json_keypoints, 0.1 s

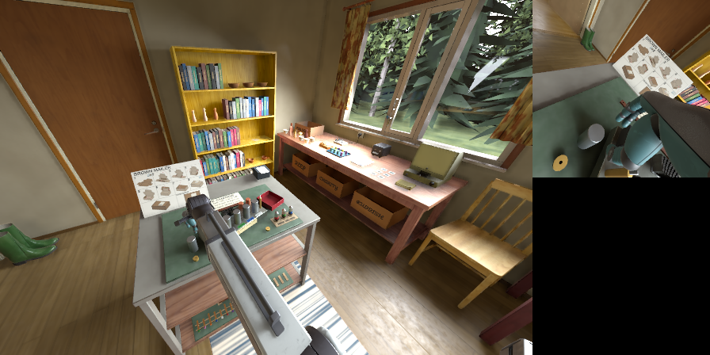R 717 4 160, 1 0 -100, 100 10 1, 40, tips 15 19 122, 24 74 123, 7 73 123, -9 31 78, -18 32 70. Base. Camera 24 115 797, 67 -54 -51, -63 -78 0
{"arm": {"points": [716.5, 4.8, 280.1, 687.4, 1.5, 159.8, 747.5, 7.3, 160.3], "thumb": [15.2, 18.5, 122.2], "index": [23.6, 74.4, 123.3], "middle": [6.6, 73.5, 123.3], "ring": [-9.0, 31.3, 78.3], "little": [-17.8, 32.1, 69.5]}, "base": [0.0, 0.0, 0.000]}

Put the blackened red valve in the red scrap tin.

{"arm": {"points": [711.2, -16.0, 294.5, 684.6, -19.1, 174.3, 739.6, -13.8, 174.7], "thumb": [15.2, 22.5, 121.2], "index": [23.6, 71.4, 122.3], "middle": [6.6, 71.5, 122.3], "ring": [-9.1, 31.1, 77.6], "little": [-17.4, 32.4, 70.3]}, "base": [0.1, 0.0, 0.000]}
